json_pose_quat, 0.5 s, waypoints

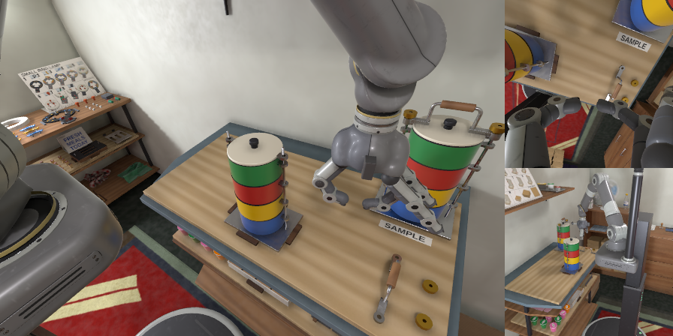R 470 -345 214, 0 1 -100, 28 -96 -1, 24, tips 0 -25 158, 30 125 157, 0 23 160, -30 125 157. Base. Camera 115 -411 582, 58 52 -62, 60 -79 -11
{"arm": {"position": [0.470, -0.345, 0.214], "rotation": [0.006, -0.990, -0.142, 0.000], "gripper": 0.024, "thumb": [0.000, -0.025, 0.158], "index": [0.030, 0.125, 0.157], "middle": [0.000, 0.023, 0.160], "ring": [-0.030, 0.125, 0.157]}, "base": [0.000, 0.000, 0.000]}

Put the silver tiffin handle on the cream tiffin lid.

{"arm": {"position": [0.457, -0.454, 0.096], "rotation": [-0.001, -1.000, -0.002, 0.000], "thumb": [0.000, -0.025, 0.157], "ring": [-0.030, 0.125, 0.156]}, "base": [0.000, 0.000, -0.001]}
